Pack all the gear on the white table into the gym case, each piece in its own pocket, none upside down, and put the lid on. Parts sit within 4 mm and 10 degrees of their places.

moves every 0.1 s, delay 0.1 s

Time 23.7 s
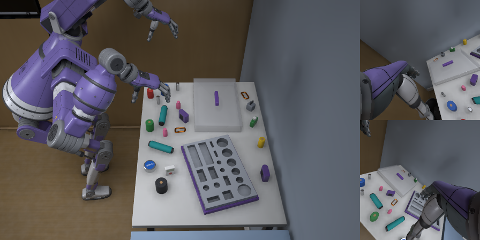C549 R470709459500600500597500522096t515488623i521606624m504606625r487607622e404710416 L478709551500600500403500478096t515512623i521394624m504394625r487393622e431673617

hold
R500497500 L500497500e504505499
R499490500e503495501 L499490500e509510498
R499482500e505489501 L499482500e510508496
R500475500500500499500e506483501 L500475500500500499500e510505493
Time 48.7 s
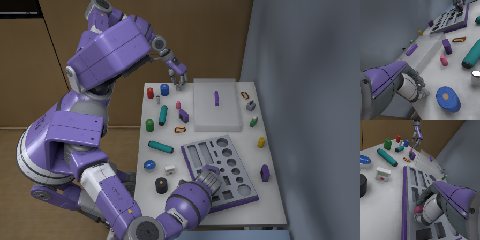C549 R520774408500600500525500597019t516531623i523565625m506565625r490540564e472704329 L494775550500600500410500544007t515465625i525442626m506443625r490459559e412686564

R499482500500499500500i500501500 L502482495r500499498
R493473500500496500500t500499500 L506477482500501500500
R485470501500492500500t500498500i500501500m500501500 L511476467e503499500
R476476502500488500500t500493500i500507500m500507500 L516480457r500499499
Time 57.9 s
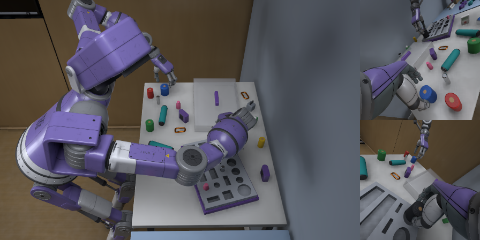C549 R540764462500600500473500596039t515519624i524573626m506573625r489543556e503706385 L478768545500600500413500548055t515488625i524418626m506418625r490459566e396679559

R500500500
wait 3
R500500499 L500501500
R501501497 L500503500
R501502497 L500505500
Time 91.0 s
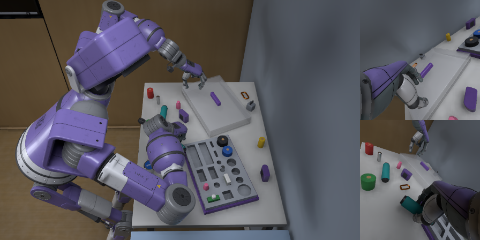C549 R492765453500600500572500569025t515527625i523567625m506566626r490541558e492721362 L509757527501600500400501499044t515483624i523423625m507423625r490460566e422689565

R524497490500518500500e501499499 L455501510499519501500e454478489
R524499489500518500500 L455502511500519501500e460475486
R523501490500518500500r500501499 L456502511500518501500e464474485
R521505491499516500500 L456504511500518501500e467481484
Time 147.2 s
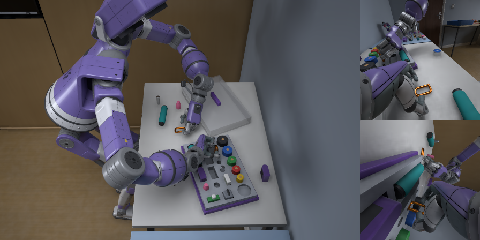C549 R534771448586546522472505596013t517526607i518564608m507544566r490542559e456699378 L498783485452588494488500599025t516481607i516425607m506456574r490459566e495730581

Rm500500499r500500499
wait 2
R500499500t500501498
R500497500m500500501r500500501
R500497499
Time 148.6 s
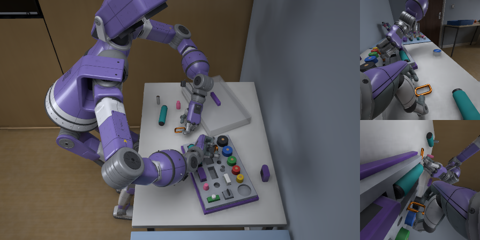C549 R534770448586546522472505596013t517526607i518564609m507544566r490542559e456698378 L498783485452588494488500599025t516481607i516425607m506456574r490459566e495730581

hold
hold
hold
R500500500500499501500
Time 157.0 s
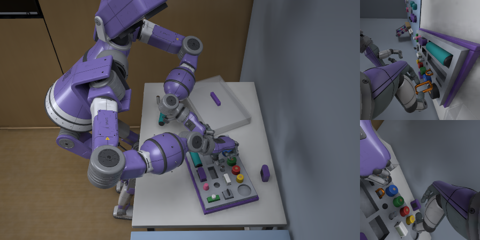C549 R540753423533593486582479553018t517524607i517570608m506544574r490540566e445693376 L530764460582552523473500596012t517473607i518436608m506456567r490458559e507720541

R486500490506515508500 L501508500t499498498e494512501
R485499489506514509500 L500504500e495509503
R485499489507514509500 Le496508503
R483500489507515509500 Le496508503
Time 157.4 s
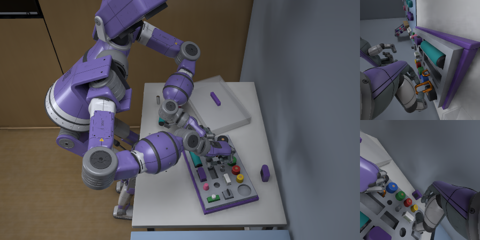C549 R533753418518598489594486531018t517524607i517570608m506544574r490540566e440694375 L531767459584548524473500596012t517473607i518436609m506456567r490458559e504726541

R482500489506514508500
R483500489505513508500
R486500491505511507500
R491500494503508504500
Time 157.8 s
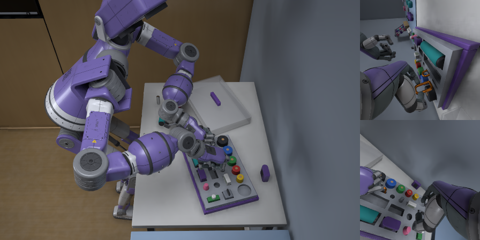C549 R525753413504600496600496509018t517524607i517570608m506544574r490540566e434696375 L531767459584549523473500596012t517473607i518436609m506456567r490458559e503728542

R495500497502504502500
hold
R500500500500500501500
hold
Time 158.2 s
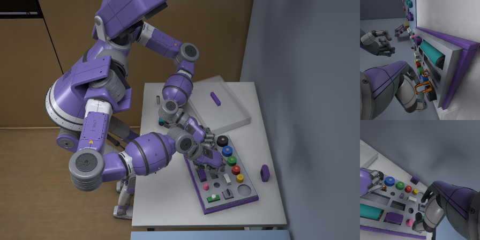C549 R522753412500600500600500502018t517524607i517570608m506544574r490540566e432696375 L531767459584549523473500596012t517473607i518436609m506456567r490458559e503728542

hold
L500501500502500499500
L500502501504500498500
L500502500503500498500
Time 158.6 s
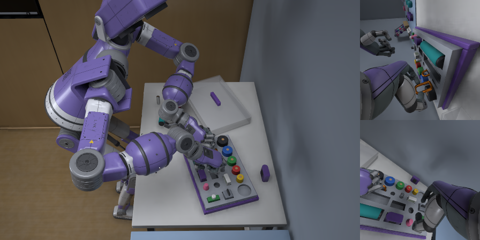C549 R522753412499600500600501502018t517524607i517570608m506544574r490540566e432696375 L531767459584548524473499596012t517473607i518436609m506456567r490458559e503728542

L500502500e496508500
L499502500e494512502
R500500500 L499503500e494510502
L500502500e496506501
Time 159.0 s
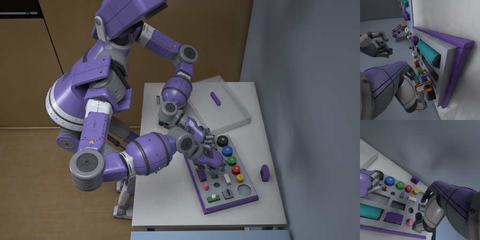C549 R522753412499600500600501502018t517524607i517570608m506544574r490540566e432696375 L531768459585546525473497596012t517473607i518436609m506456567r490458559e502731542

L500504500
L500504500
L500503500
L500503500
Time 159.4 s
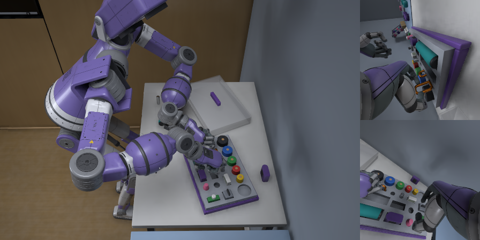C549 R522753412499600500600501502018t517524607i517570608m506544574r490540566e432696375 L531770459585546525473497596012t517473607i518436609m506456567r490458559e501732542

L500503500
L500502500
L500501500
hold
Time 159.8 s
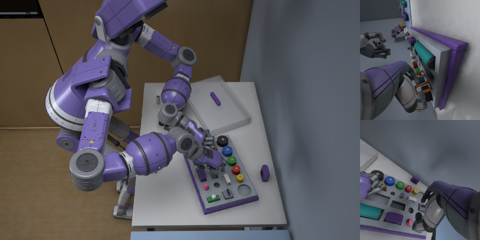C549 R522753412499600500600501502018t517524607i517570608m506544574r490540566e432696375 L531771459585546525473497596012t517473607i518436609m506456567r490458559e500733542

hold
L500501500
L500503500
L499504499
L499505499
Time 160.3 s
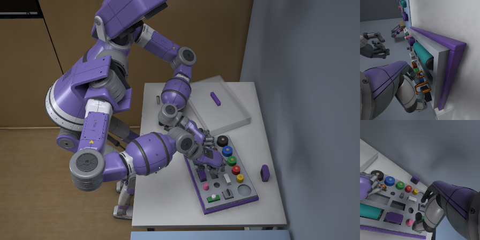C549 R522753412499600500600501502018t517524607i517570608m506544574r490540566e432696375 L531772459585546525473497596012t517473607i518436609m506456567r490458559e500733542

L500505500
L500505500
L500505500
L500505500
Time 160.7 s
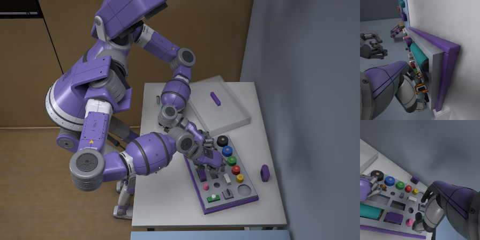C549 R522753412499600500600501502018t517524607i517570608m506544574r490540566e432696375 L531774459585546525473497596012t517473607i518436609m506456567r490458559e499734542

L500504500t499499499i500504499
L500503500t500499500i500501500
Lt500501500i500499500
Lt500502500i500498500
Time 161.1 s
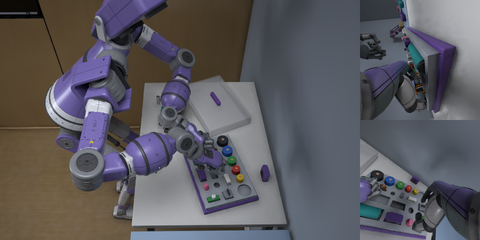C549 R522753412499600500600501502018t517524607i517570608m506544574r490540566e432696375 L531775459585546525473497596013t517473607i517436609m506456567r490458559e499735542

Lt500503500i500497500
Lt500504500i500494500m500500502r500501502
Lt500502500
Lm500500502
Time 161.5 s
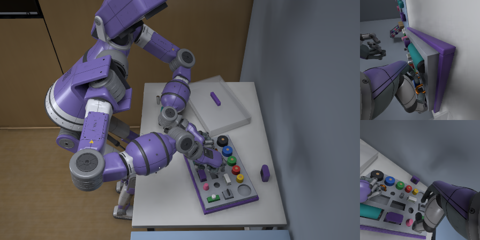C549 R522753412499600500600501502018t517524607i517570608m506544574r490540566e432696375 L531775459585546525473497596018t517477607i517431609m506456567r490459560e499735542

Lt500499499i500500499m500500504r500500503
Lm500500504r500500504
Li499501499m500500504
Lm500500503
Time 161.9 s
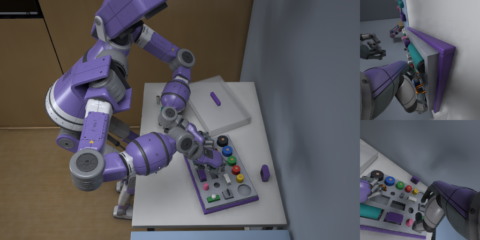C549 R522753412499600500600501502018t517524607i517570608m506544574r490540566e432696375 L531775459585546525473497596019t517477606i517430608m506456572r490459564e499735542

Lr500500501
Ri500500501
Rt500496506i500505508m499500507
Rt501486515i501517516m498508528
Rt501473517i502529515m499535546
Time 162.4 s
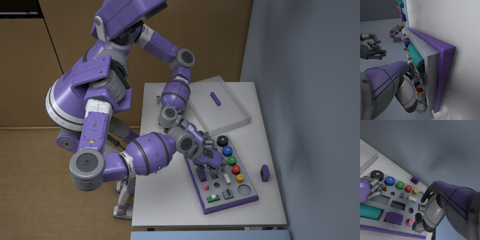C549 R522753412499600500600501502021t517522610i517573613m506543578r490540566e432696375 L531775459585546525473497596018t517476606i517430608m506456574r490459565e499735542

Rt499469510i506526508m500558542
Rt498477502i505515502m501547524
Rt497489499i505506500m502530505
Rt498496499i502504499m501514500
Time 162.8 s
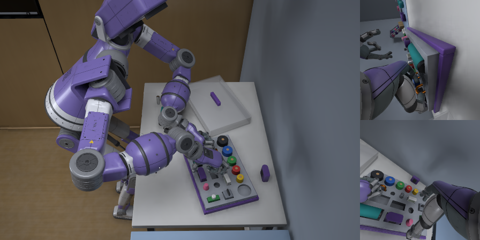C549 R522753412499600500600501502094t516490623i522603625m506596626r490540566e432696375 L531775459585546525473497596018t517476606i517430608m506456574r490459565e499735542

hold
Rt500499500
hold
hold
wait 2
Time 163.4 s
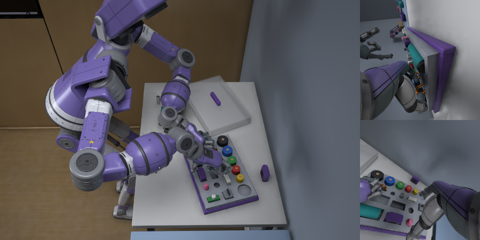C549 R522753412499600500600501502096t515488623i523603625m506606626r490540566e432696375 L531775459585546525473497596018t517476606i517430608m506456574r490459565e499735542

Rt500501500i501503499 L500491500
L501480501500499500500
L503470508498497501500e509487506
L506465516496495503500e511485514
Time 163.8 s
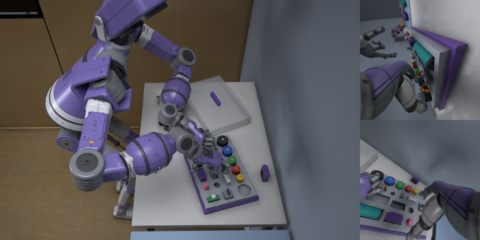C549 R522753412499600500600501502096t515489623i524604625m506606626r490540566e432696375 L531770460585546526472497596018t517476606i517430608m506456574r490459565e500734542

L511472527493491505500e507491523
R500500501t500508502i500498501m500497500 L514483536491488507500e502497530
R502500507500497500500t500513502i500492501m500492500 L515488541489487507500e499500535
R504501515500493500500t500516501i500489500m500488500 L514490542489487507500e497500535
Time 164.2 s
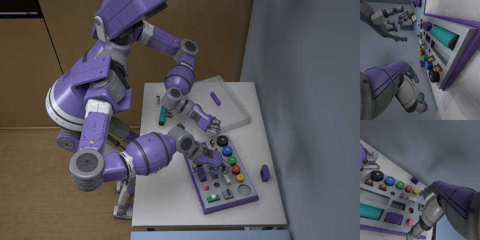C549 R522753412500600500600500502096t515492624i524603625m506605626r490540566e432696375 L535759473576556531459506591018t517476606i517430608m506456574r490459565e503730552

R506501525500488500500t500512500i500490500m500489500 L512491542490487507500e495499534
R508502533500484500500t500509499i500491499m500489499 L510490543490487507500e493498534
R508502537500482500500t500511500i500489500m500488500 L509490544490486508500e491498535
R507502539500481500500t500514500i500489500m500488500 L508489546490486508500e489497536
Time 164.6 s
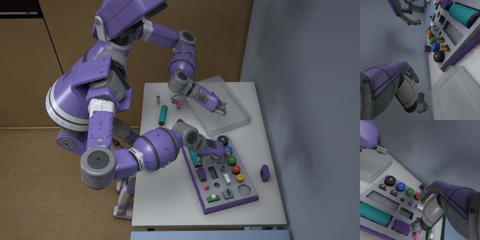C549 R525754424500600500598500522067t515507624i524589625m506591625r490540566e440694375 L540755492563570535441514579018t517476606i517430608m506456574r490459565e501729568

R505502541500481500500t500513500i500488500m500488500 L505489547490487507500e487495538
R503502541500481500500t500504500i500489500m500488500 L502490548490487507500e485494539
R501502541501481500500t500502500i500495500m500495500 L500490550490487508500e482492540
R499502541501481500500t500502500i500496500m500495500 L498490551490487508500e478490541
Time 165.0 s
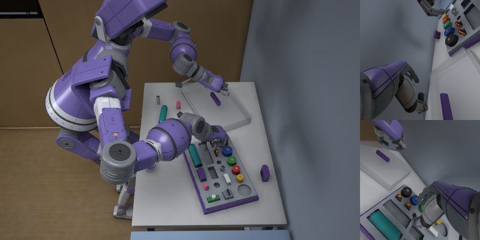C549 R527755442500600499587501549041t515520624i524575626m506576625r490540566e454689377 L541751513547582534425517563018t517476606i517430608m506456574r490459565e495727584

R496502542500481500500t500501500m500499500 L496490552490487507500e474487541
R493502543500481500500t500506499i500496499m500496499r500500498 L494490551490487507500e471485540
R489502545501481500500t499500500i500499500m500499500r500500501e531498514 L492490552490487507500e467482540
R487501545501482500500t500504499i500497499m500498499r501500500 L490491551491488507500e464478539
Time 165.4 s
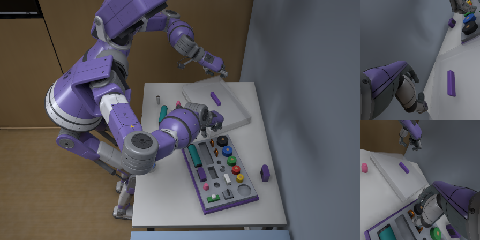C549 R525755461500600499569501572034t515523624i524571625m506572625r490540565e468686382 L538747535531591527412517545018t517476606i517430608m506456574r490459565e484722603

R484502545500482500500t500499500i500501500m500500501r500500501 L489492552491488507500
R481502545500481500500 L488491551491489507500
R478502547501481500500 L486492551491489507500
R475503548501481500500e534499530 L485492551491489506500
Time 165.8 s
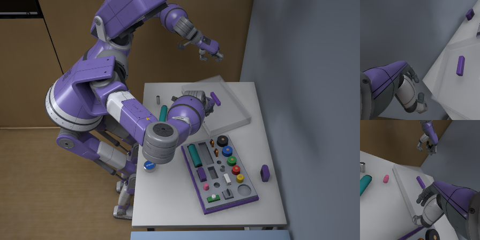C549 R517756481500600499546501589034t515523624i524572625m506572626r490540566e482685391 L533743558517597518404512526018t517476606i517430608m506456574r490459565e466711619

R474504547500482500500e534499533 L485492550492489506500
R473505546500483500500e533501538 L485492549492490506500
R472507545501483500500e530506539 L485493546492490506500
R471510544501483500500e528508542 L486493543493491505500
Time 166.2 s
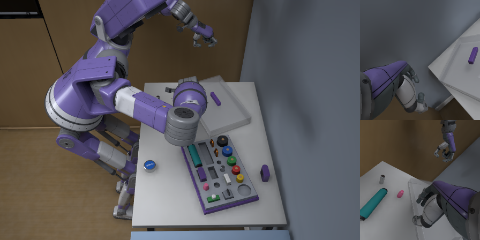C549 R506758502500600499520501598035t515522624i524572625m506572626r490540566e497685406 L526740579506600507401505510018t517476606i517430608m506456574r490459565e444693627

R474514540500485500500 L489495534494493504500
R478518535500487500500 L492497523496495503500
R486518522501491500500 L496499512
R493516510
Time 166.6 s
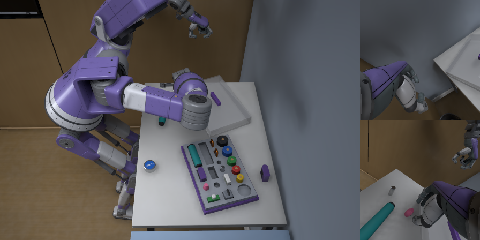C549 R495765519500600499498501600035t515522624i524572625m506572626r490540566e508690424 L521738592500600500400500500018t517476606i517430608m506456574r490459565e431682627

R498510502500499500500
hold
hold
R500500500
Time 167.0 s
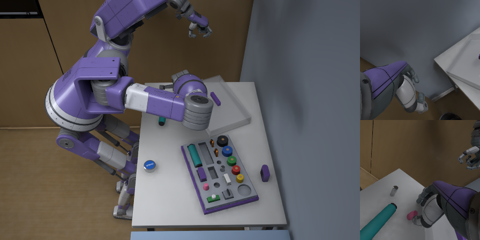C549 R494769520500600499496501600035t515522624i524572625m506572626r490540566e510694428 L521738592500600500400500500018t517476606i517430608m506456574r490459565e430681627

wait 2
R500505500
R501510500
R501514500
R500515500t500502500i500498500m500496499
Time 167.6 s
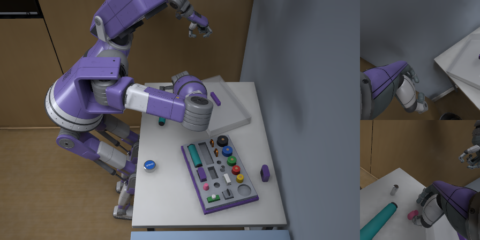C549 R494771520500600499496501600035t515522624i524572625m506572626r490540566e509696428 L521738592500600500400500500018t517476606i517430608m506456574r490459565e430681627

R500513500t500504500i500496500m500494499
R500510499m500494500
R500507499t500503500i500496500m500495500
R500504500t500503500i500496500m500496500
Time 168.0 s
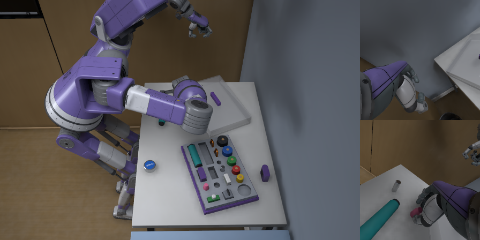C549 R494776520500600499496501600027t515525624i524569625m506567625r490540566e509700428 L521738592500600500400500500018t517476606i517430608m506456574r490459565e430681627

Rm500495500
Rt500503500i500496500m500495500
R500500500t500503500i500496500m500495500
Rt500503500i500496500m500495500
